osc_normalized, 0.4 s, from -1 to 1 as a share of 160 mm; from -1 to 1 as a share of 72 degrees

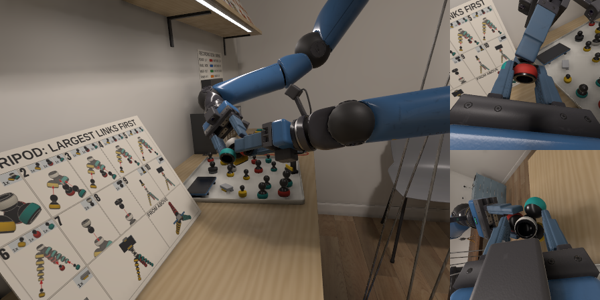R 551 -24 1012, -19 89 -40, 70 -16 -70, 54. L 522 2 1008, 75 -60 -28, -66 -62 -42, 37. Base. Camera 589 593 1167, -3 -96 -26, -100 5 -8

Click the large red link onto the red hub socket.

[0.002, 0.001, -0.003, 0.000, 0.000, 0.000, 0.69, 0.000, 0.000, 0.000, 0.000, 0.000, 0.000, 1.00, 0.000, 0.000, 0.000]
